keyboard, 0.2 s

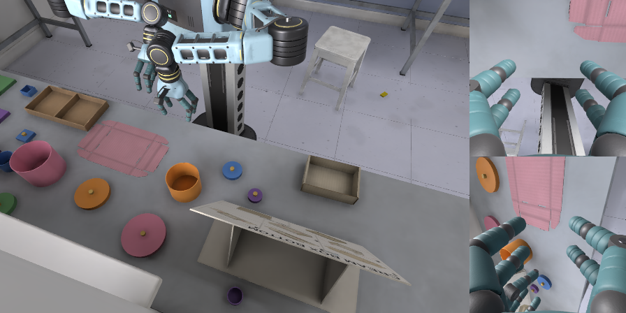R -288 621 709, -19 82 -54, 28 57 77, 44, tips 18 -30 131, 19 30 131, -19 30 131, -19 -29 131. L -180 629 608, 0 100 0, -94 0 34, 66, tips 18 41 131, 19 -41 131, -19 -41 131, -19 41 131. Base. Camera 781, -1 82 57, 100 1 0

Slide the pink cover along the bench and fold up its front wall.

R> d5 f14 w5 L> a19 f8 s6 z17 thumb 0 12 0 index 0 -12 0 middle 0 -12 0 ring 0 12 0
